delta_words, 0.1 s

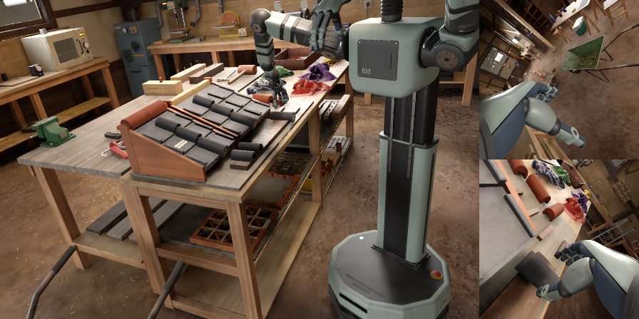R 115 600 1767, -5 100 -1, 46 3 89, 65, tips 13 1 104, 18 78 106, 3 78 105, -11 78 102. L 183 163 876, 0 100 0, 77 0 63, 81, tips 13 10 103, 18 -89 104, 3 -89 105, -11 -90 102. Base. Camera 1516, -6 44 89, 99 14 0

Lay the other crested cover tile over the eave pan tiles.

R right 15 down 13 away 3 tipaway 1 ccw 1 close 1t500500500i500500500m500500500r500500500 L right 0 tipaway 0 B500500500
